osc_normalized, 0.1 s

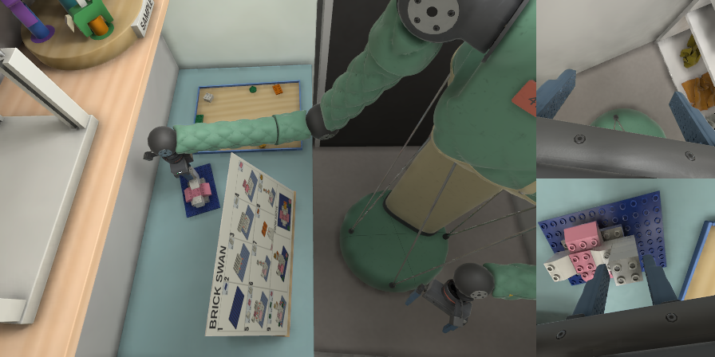R 475 -737 104, 0 0 -100, -58 -82 0, 40. L 362 144 -11, 50 0 -86, 0 -100 0, 110. Base. Camera 595 -147 1049, -26 -33 -91, -62 77 -11

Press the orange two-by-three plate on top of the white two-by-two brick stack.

[-0.032, -0.003, 0.048, 0.000, 0.001, 0.028, 0.27, 0.000, 0.000, 0.000, 0.000, 0.000, 0.000, -1.00, 0.000, 0.000, 0.000]
